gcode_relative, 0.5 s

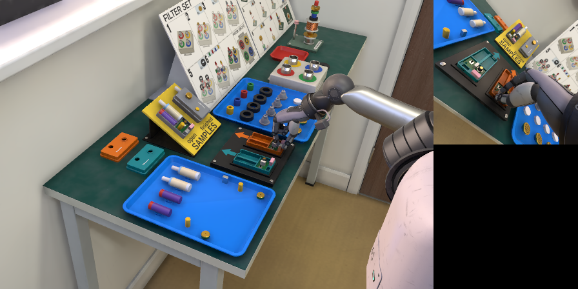R 299 -472 39, 3 8 -100, 98 -21 1, 0, tips 14 31 105, 14 48 106, 5 37 57, -8 35 50. Base. Camera 259 443 697, 17 -78 -60, -96 -26 6

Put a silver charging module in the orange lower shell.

G91 G1 X-0.2 Y0.9 Z-1.2 A-3.0 B0.5 C0.0 S0.0
